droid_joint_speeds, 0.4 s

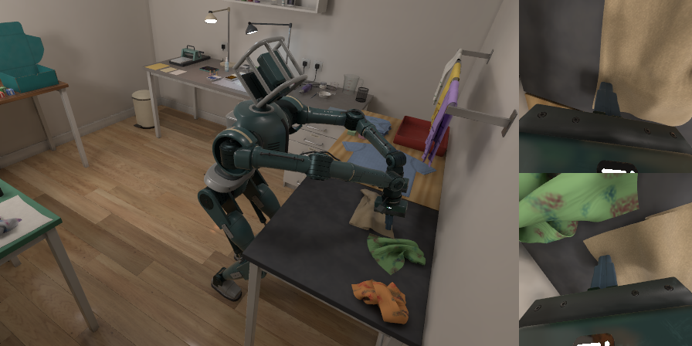R joints 97 -10 -125 38 -65 65 135, 627 22 775, 22 1 -98, -98 1 -22, 0. L joints 90 30 -100 72 85 -72 -48, 608 189 775, 21 0 -98, -98 1 -21, 0. Torso joints 249. Base. Camera 576 -1011 1592, -39 73 -57, 86 50 6

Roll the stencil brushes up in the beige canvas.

[-0.03, -0.01, 0.01, -0.08, 0.01, 0.02, -0.06, 1.00, -0.02, -0.09, 0.02, -0.19, 0.02, 0.00, -0.10, 1.00, 0.000, 0.000, 0.000, 0.000]
